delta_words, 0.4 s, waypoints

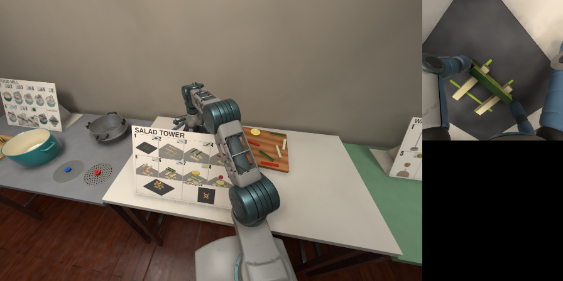R -90 628 671, 0 100 0, 19 0 98, 93, tips 0 -56 157, 124 0 138, 0 56 158, -123 0 139. Base. Camera 669, 0 71 71, 100 0 0

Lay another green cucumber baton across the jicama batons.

R right 52 up 42 near 25 cw 5 open 3t500499500i500500500m500501500r499500500 B500500500
